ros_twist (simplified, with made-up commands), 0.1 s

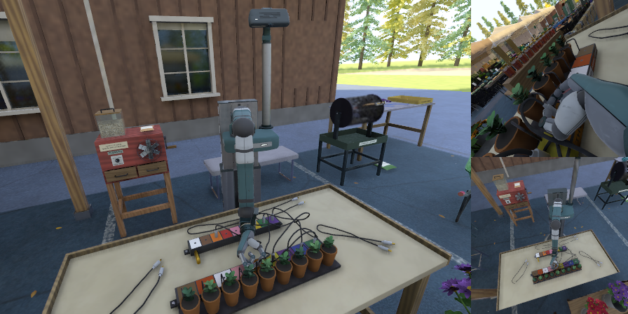R 717 -48 59, 81 50 -30, 47 -86 -17, 2, tips 18 34 106, 19 56 108, 6 46 62. Base. Camera 1317 -181 712, -93 10 -37, 13 99 -5

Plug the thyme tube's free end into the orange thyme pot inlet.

twist: {linear: {x: -0.021, y: -0.003, z: 0.006}, angular: {x: -0.22, y: 0.01, z: 0.02}}
gripper: {position: 0.000}
thumb: {thumb_x: 0.000, thumb_y: 0.000, thumb_z: 0.000}
index: {index_x: 0.000, index_y: 0.000, index_z: 0.000}
middle: {middle_x: 0.000, middle_y: 0.000, middle_z: 0.000}
cmd_vel: {linear: {x: 0.000, y: 0.000}, angular: {z: 0.00}}
